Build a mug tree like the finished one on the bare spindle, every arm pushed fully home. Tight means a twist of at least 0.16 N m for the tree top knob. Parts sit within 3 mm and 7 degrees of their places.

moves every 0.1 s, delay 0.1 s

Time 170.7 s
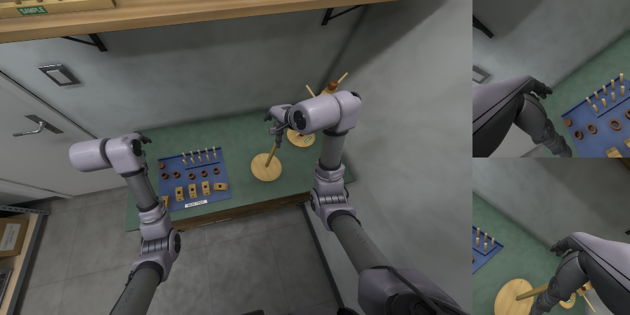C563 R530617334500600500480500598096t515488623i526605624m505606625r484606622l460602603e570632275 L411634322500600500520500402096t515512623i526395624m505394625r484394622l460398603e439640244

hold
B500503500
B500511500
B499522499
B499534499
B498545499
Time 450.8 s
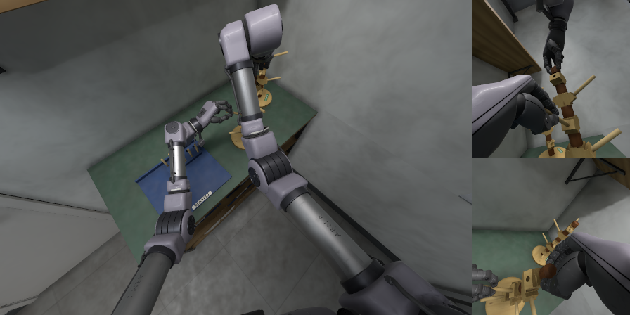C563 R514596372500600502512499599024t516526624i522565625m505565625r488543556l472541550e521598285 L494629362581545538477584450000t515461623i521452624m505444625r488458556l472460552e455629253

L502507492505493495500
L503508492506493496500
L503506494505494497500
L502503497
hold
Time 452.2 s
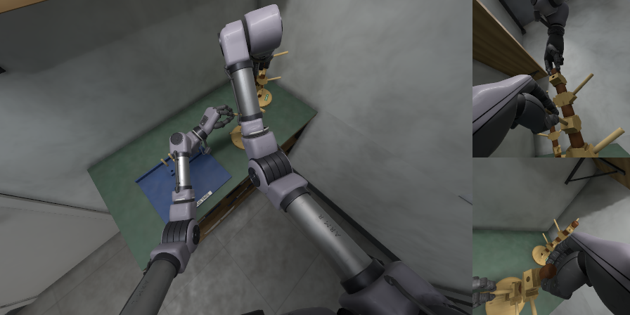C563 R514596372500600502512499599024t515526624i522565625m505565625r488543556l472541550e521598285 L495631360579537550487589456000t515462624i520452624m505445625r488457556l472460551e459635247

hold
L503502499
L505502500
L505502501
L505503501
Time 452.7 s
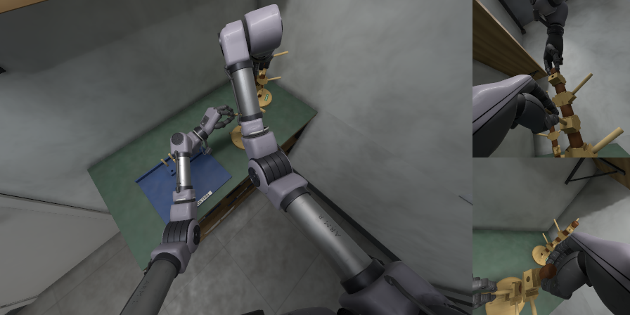C563 R514596372500600502512498599024t515526624i522565625m505565625r488543556l472541550e521598285 L496631360579537550487589456000t515462624i520452624m505445625r488457556l472459551e459634247

L504504500
L504504500
hold
L504503499
hold
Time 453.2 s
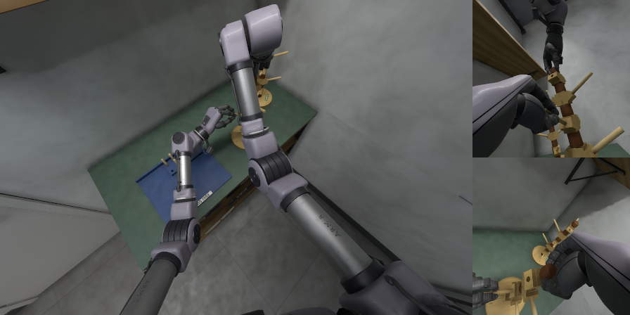C563 R514596372500600502513498599024t515526624i522565625m505565625r488543556l472541550e522598285 L497631361579537550487589456000t515462624i520452624m505445624r488457556l472459551e459634247

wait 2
L501502499t501493498i500503499m500505498
L500501498t499500500i500501500m500501500
L500501498t500501500i500499500m500499500
L498500497
L490496493t501500500i500498500m500500499
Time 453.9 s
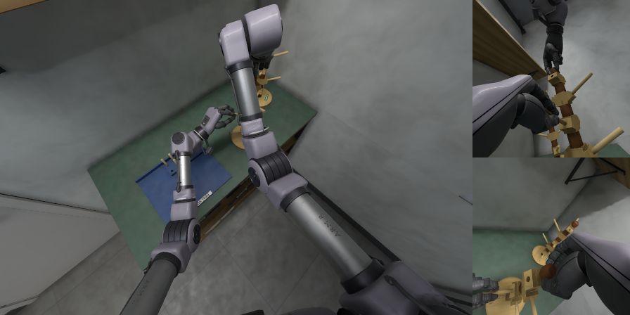C563 R514596372500600501512499599024t515526624i522565625m505565625r488543556l472541550e522598285 L497631361579537550487589456001t515464624i520452624m505443625r488457556l472459551e459634247

Rt503530489 L479491488t501501500i500498500m500499500
L469492484497499504500t500505499i501493500m500495499
L463497482493498508500t500509500i501485501m500490500r500502505l500501504
L460502483489497511500t500507500i502484500m500492500r500501505
L458506483487495513500i501490501m500496501r500501505l500501504
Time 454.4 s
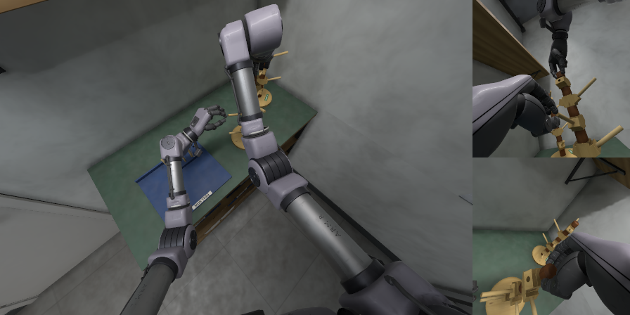C563 R514596372500600501512499599024t515526624i522565625m505565625r488543556l472541550e522598285 L485628355576543549483586452011t515468624i521445624m505438624r488458557l472460551e455638242

L458508484487494514500r500501505l500501504
L459512485487493514500r500501505l500501504
L460514486487494515500r500501504l500501504
L461516486487494515500l500501502
L462517486487494515500l500501501
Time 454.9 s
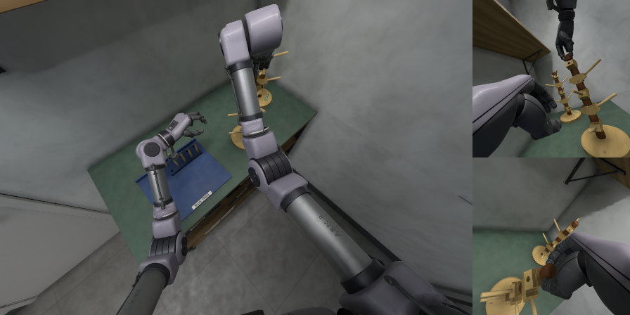C563 R514596372500600501512499599024t515526624i522565625m505565625r488543556l472541550e522598285 L463634348557570543470566432023t515472624i522435625m505434625r489460565l473462558e448642237

L463517486486494514500
L463517486486494514500
L463518485486493515500
L464518486487493515500
L464518486487494515500
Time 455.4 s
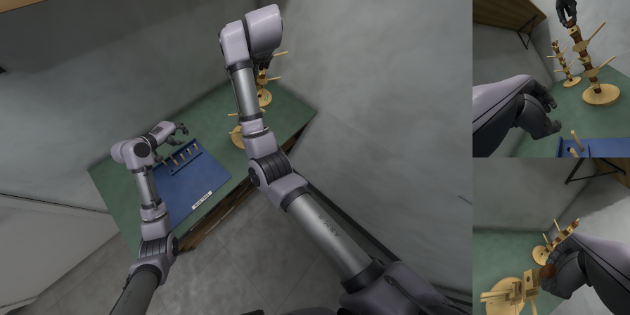C563 R514596372500600501512499599024t515526624i522565625m505565625r488543556l472541550e522598285 L442643341532590529465540415023t515472624i522435625m505434625r489460566l473462559e441641237

L463518486487494515500
L463519485487494514500
L470515487489495511500
L477511490492496509500
L488506494495498506500
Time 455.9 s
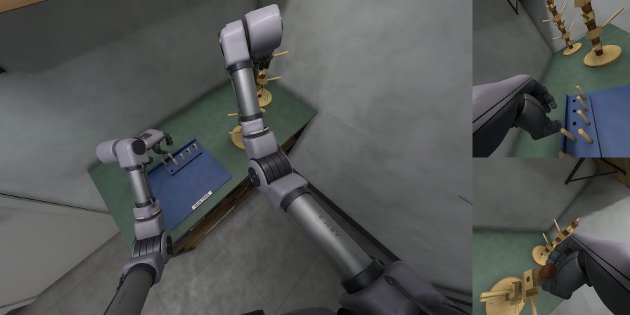C563 R514596372500600501512499599024t515526624i522565625m505565625r488543556l472541550e521598285 L423652333507599510468512406023t515472624i522435625m505434625r489460566l473462559e436640238

hold
hold
hold
L503512497501500500500
L504523496502500501500
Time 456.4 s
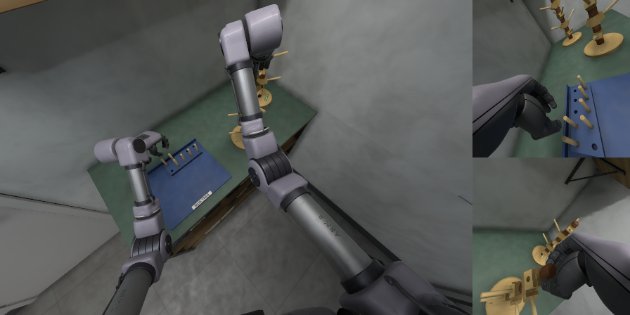C563 R514596372500600501512499599024t515526624i522565625m505565625r488543556l472541550e521598285 L419654332502600506470506405023t515472624i522435625m505434625r489460566l473462559e436640238

L505531495
L504531497501500501500t500499500i500501500m500502500
L502528499t500496500i500505500m500505500
L501524500m500505500
L500514500t500496500i500505500m500505500
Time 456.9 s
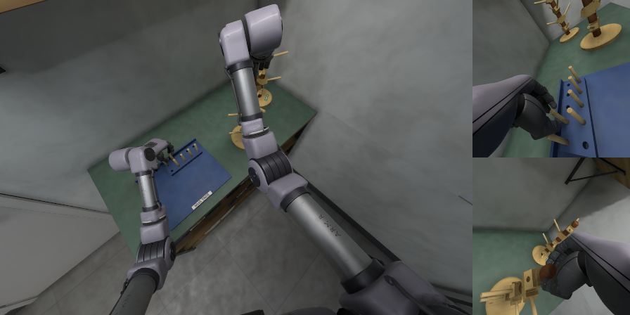C563 R514596372500600501512499599024t515526624i522565625m505565625r488543556l472541550e521598285 L421667331501600508470508405020t515471624i522436625m505436625r489460566l473462559e439643233

Lt500497500i500505500m500505500
L500501498t500497500i500505500m500505500
Lt500497500i500505500m500505500
Lt500497500i499505500m500505500
Lt500496500i499505500m500505500
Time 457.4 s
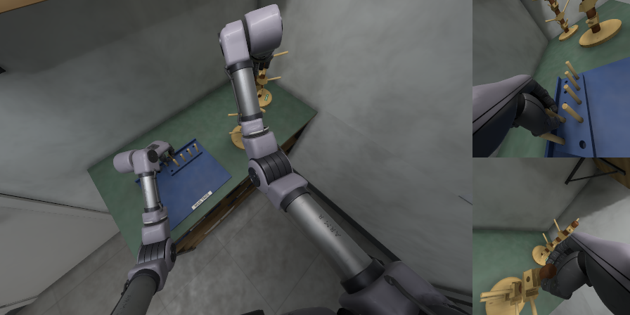C563 R514596372500600501512499599024t515526624i522565625m505565625r488543556l472541550e521598285 L421670332501600508470508405007t515466624i521444625m505444625r489460566l473462559e439644233

Lt499500500i500502500m500501500
Lt500494498i500503498m500503498r500500499
L501499498t501487495i500505497m500505496r500500497l500500498
L501491498t502483494i499507497m500507496
L501483498500500501500m500507496r500500497l500500497
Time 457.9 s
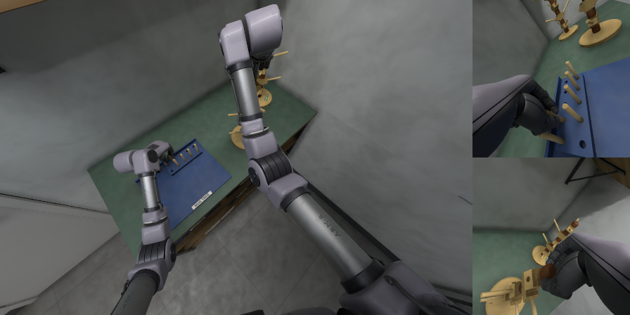C563 R514596372500600501512499599024t515526624i522565625m505565625r488543556l472541550e521598285 L421670332500600508470508405002t515464624i521447625m505447625r489460565l473462559e439644233

L500476499i499508497m500508496r500500497
L502475499500500499500l500500498
L507473503502502496500r500500497l500500498
L513471507504505493500r500499497l500500498
L519467510507508491500
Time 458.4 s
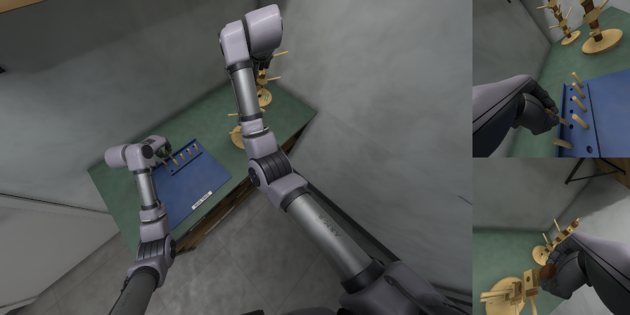C563 R514596372500600501512499599024t515526624i522565625m505565625r488543556l472541550e521598285 L422658332502599510469510405001t515463623i521447625m505447625r489460560l473462555e439642236

L524462512508510489500r500499498l500499498
L528462512509511487500
L531462513510511487500r500499498l500499498
L533464513510511487500
L536466513510510487500
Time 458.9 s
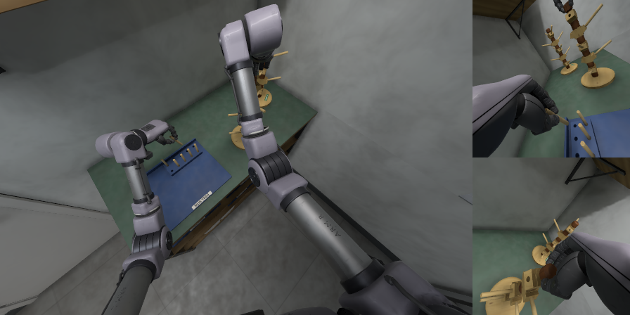C563 R514596372500600501512499599024t515526624i522565625m505565625r488543556l472541550e521598285 L436639339523595522457530415001t515463623i521447625m505447625r488459557l473461553e437638241

L537467513511510486500r500499499l500499499
L536468513511510487500
L536467513511510487500
L537466513511510487500
L536467513511509487500
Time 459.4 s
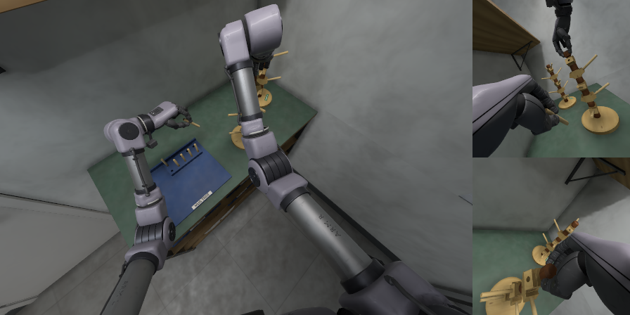C563 R514596372500600501512499599024t515526624i522565625m505565625r488543556l472541550e522598285 L453623346546583531453552429000t515463623i521447625m505447625r488457555l472460551e440633248

L535468513510509487500
L536467513510509488500
L537466513510509488500
L536468511509509489500
L534471510508508490500
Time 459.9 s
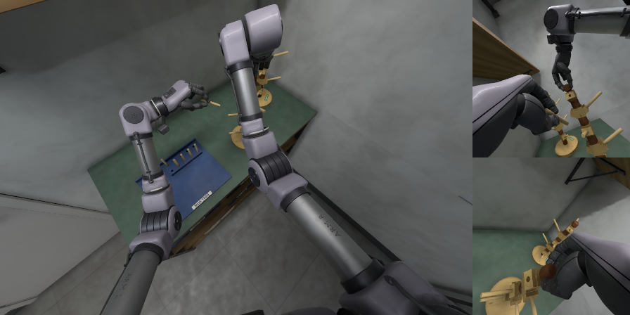C563 R514596372500600501512499599024t515526624i522565625m505565625r488543556l472541550e521598285 L475603355570562535457576451000t515463623i521447625m505447625r488457555l472460551e446626256

L529479508506505492500
L523488507504503495500
L515498504
L509502503
L505503501500500499500
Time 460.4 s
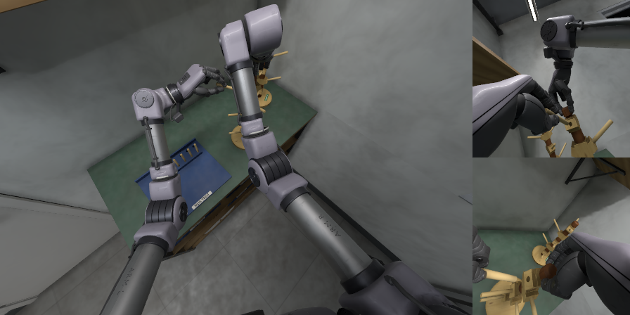C563 R514596372500600501512499599024t515526624i522565625m505565625r488543556l472541550e521598285 L489593359579551534463584462000t515463623i521447625m505447625r488457555l472460551e452619261

L502502500
hold
hold
L500501498
hold
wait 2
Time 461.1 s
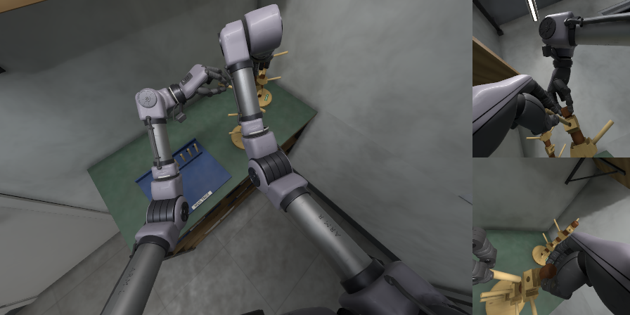C563 R514596372500600501512499599024t515526624i522565625m505565625r488543556l472541550e521598285 L490593360580550534463585462000t515463623i521447625m505447625r488457555l472460551e452619261

L505504500501499500500
L510506501501498501500
L512507501501498501500
L509505502
L505504502
L502501501
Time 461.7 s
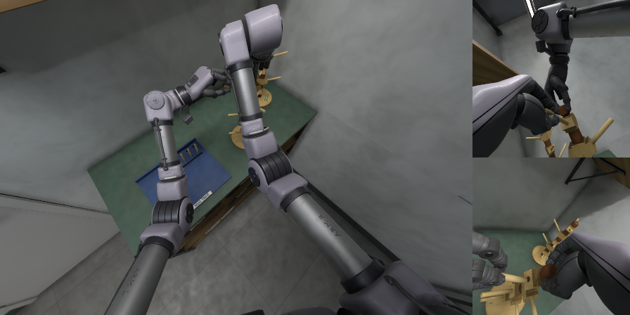C563 R514596372500600501512499599024t515526624i522565625m505565625r488543556l472541550e521598285 L494596361579550536463585462000t515463623i521447625m505447625r488457555l472460551e456620260

L501500500
L501500500
L501501500500499499500
L501502499501498498500
Rt503530489i499482494m500487496 L501505496504496496500
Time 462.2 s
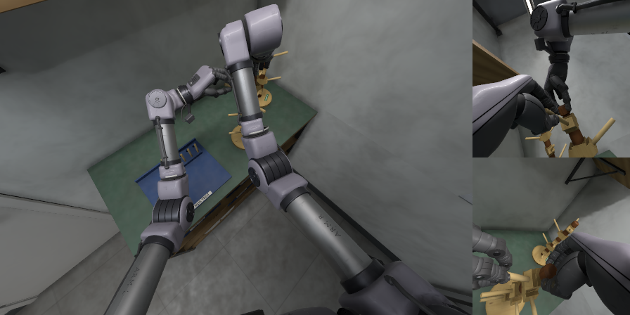C563 R514596372500600501512499599024t515526624i522565625m505565625r488543556l472541550e521598285 L495595362579550537464585462000t515463623i521447625m505447625r488457555l472460551e456619261

L501507493506494495500
L502508493506494494500
L503507495505496495500
hold
hold
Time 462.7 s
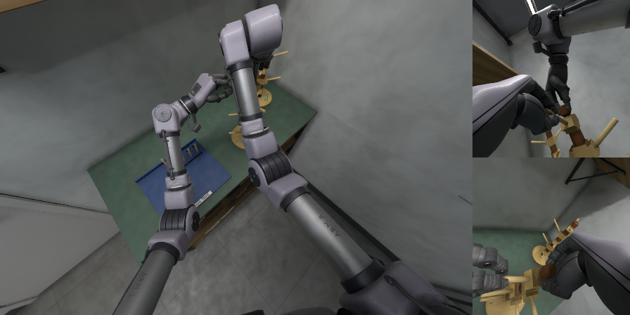C563 R514596372500600501512499599024t515526624i522565625m505565625r488543556l472541550e521598285 L495598360579540547474591467000t515463623i521447625m505447625r488457555l472460551e459626255

hold
L502502499
L504503500
L505503501
L505503501
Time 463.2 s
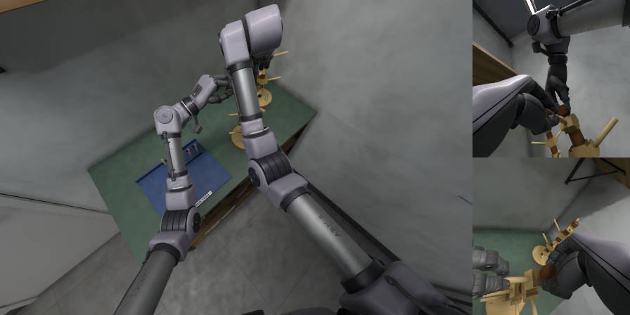C563 R514596372500600501512499599024t515526624i522565625m505565625r488543556l472541550e522598285 L496598360579539548474591468001t515463623i521447625m505447625r488457555l472460551e460626255

L503503500
L503504500t501486495m500507497l500499500
L503504499
hold
L504503499
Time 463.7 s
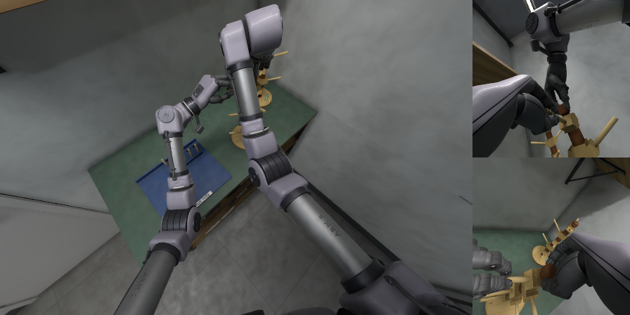C563 R514596372500600501512499599024t515526624i522565625m505565625r488543556l472541550e522598285 L497599361579539548474591468000t515462623i521447625m505447625r488457555l472460551e460626255

hold
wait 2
L503502500
L503502501
L503502501
hold
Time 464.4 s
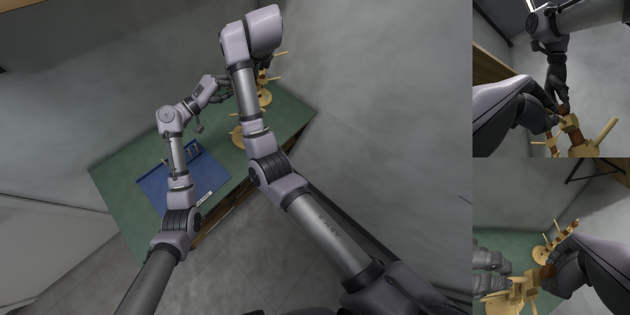C563 R514596372500600501512499599024t515526624i522565625m505565625r488543556l472541550e522598285 L497598361579539548474591468000t515462623i521447625m505447625r488457555l472460551e461626255

hold
L501501499t500493498i500504499m500503499
L500500498t500499500i500501500m500501500
L499500498t500501500i500499500m500499500
R500509498 L498500498
R500505499 L491496494t500500499i500499499m500499499
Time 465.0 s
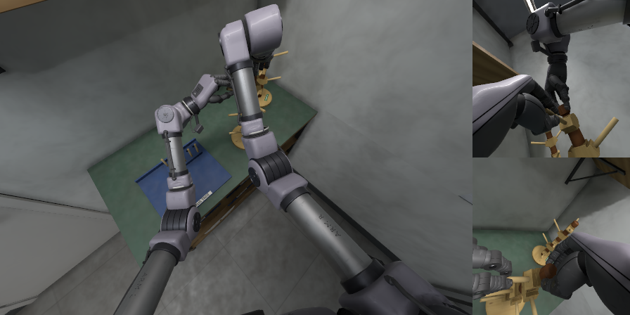C563 R514596372500600501512499599024t515526624i522565625m505565625r488543556l472541550e522598285 L496598361579539547474591468003t515464624i521446625m505446625r488457555l472460551e460626255

R501501499 L482492489500499500500t500500499i500499500m500499500
R501497500 L475495486499499502500t500504500i501494500m500495500r500500501
R501493501499499500500 L471501486497499505500t500509500i501487500m500488500r500502505l500502504
R500491502500496500500 L464510484493498508500t500508501i501487500m500490500r500503506l501503506
R499490503500490500500 L458517483491497511500t500504501i501493500m500494500r500503507
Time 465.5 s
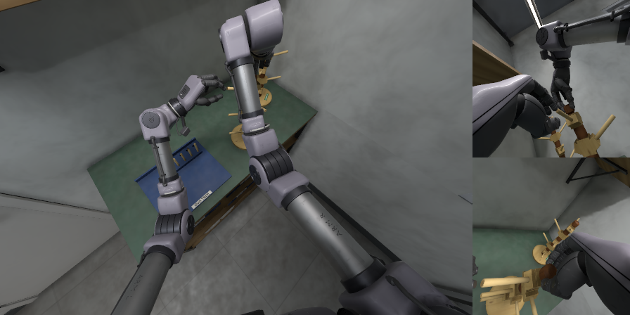C563 R514594372500600500511500599024t515526624i522565625m505565626r488543556l472541550e522596286 L485597355576544548471589465017t515470624i522438625m505438625r488458558l472461553e455629253

R499493502500474500500 L455523481489496513500i500499500r500501506l500501504
R499494501500459500500t505530490m500485494 L455525481488496514500t500499500i500502500l500500503
R500496500500451501500 L458528483488495513500
R500496500500449501500 L459530484489495513500r500500501
R501497500500449501500 L460533485489496514500
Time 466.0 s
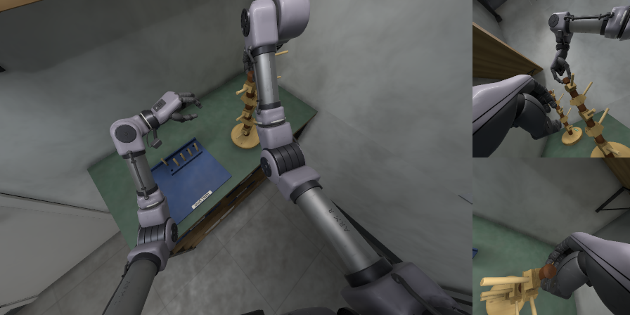C563 R514592372500600499454501589024t516525624i522565625m505565626r488543556l472541550e529595290 L462610346560568542456572446022t515472624i522434625m505434625r489460565l473462559e441634247

R500497500500448500500 L460533485489496514500
R500498500500450501500 L462532486489496513500
R500497500500453501500 L463533486489496513500
R500499501500466501500 L463533487489496513500
R500501501500480501500 L462533486488496514500
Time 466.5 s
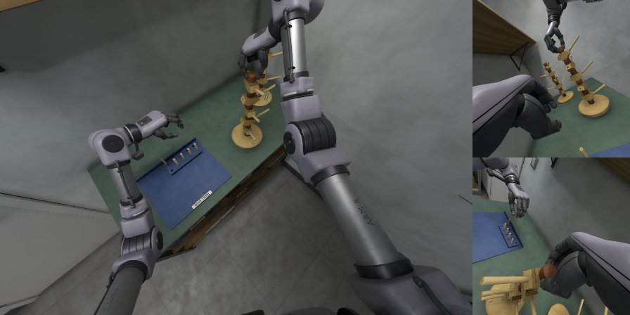C563 R514592372501600500403501522024t516525624i522565625m505565626r488543556l472541550e542580297 L441628337539587531447548431022t515472624i522434625m505434625r489460566l473462559e430636241

R500504501500492501500 L462534486488495514500
R500506500t503526492i499486496m500489496 L462536485489495514500
R500504500500500500500t501510498i500495499m500496499 L463535486489495513500
R500502500t500499500i500501500m500501500 L462534486489495514500
L468528488491496512500
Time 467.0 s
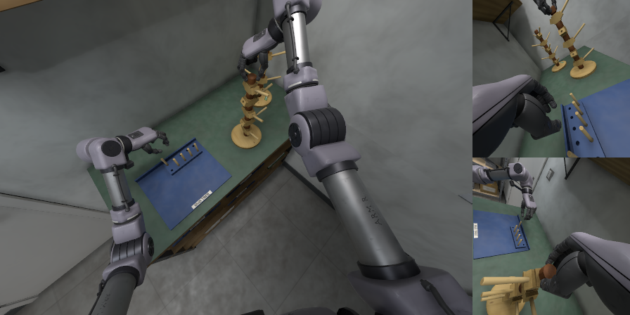C563 R514595372500600500401500511026t516524625i522565626m505565626r488543556l472541550e543573298 L421646329515598514445520419022t515472624i522434625m505434625r489460566l473462559e424637236

L477521489493497509500
Rt500500499i500501500m500501500 L488512494496499505500
Rt500498500i500503500m500503500
Rt500495500i501506500m500507500r500499502l500499502 L499500500
Rt500493500i501509500m500509500r500499505l501498505
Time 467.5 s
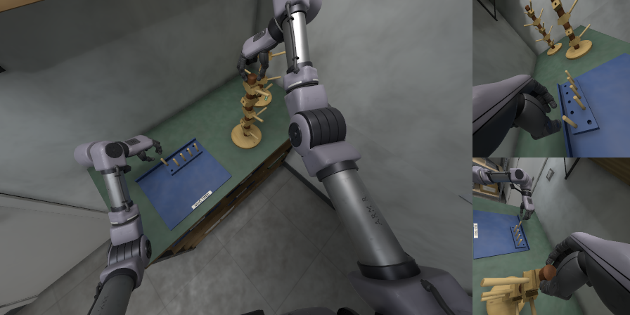C563 R514595372500600500401500511031t516521624i522568626m505568626r488543556l472541550e543573298 L412654326504600506446507416022t515472624i522434625m505434625r489460566l473462559e422638235

Rt500496500r500499505l501498506
Rr500499506l501498506
Rt500501500m500501499r500499505l500499504
Rr500499504
Rl500500502 L500500501
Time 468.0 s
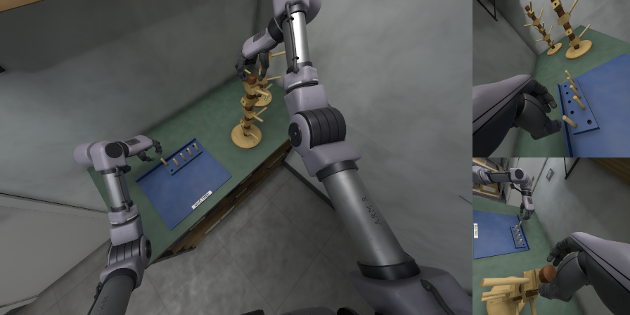C563 R514595372500600500401500511044t515517624i523576626m505576625r489541564l473538558e543573298 L412654325504600506446507416022t515472624i522434625m505434625r489460566l473462559e422638234

L500499502
Rr500500501
hold
hold
L502511500
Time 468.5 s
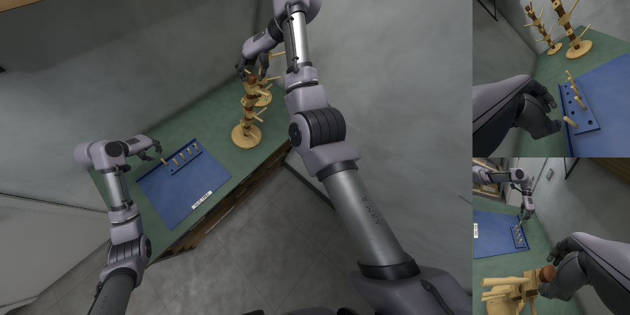C563 R514595372500600500401500511043t516517624i523576626m505576625r489540566l473538560e543573298 L412653326504600506446507416022t515472624i522434625m505434625r489460566l473462559e422637235

R500500500500502500500 L504521500
R500500500500515500500 L505526499
R500500500500529500500 L504524499
R499501499500539500500 L502523500t500499500i500501500m500502500
R499501500500545500500 L502522501500499500500t500496500i500504500m500505500
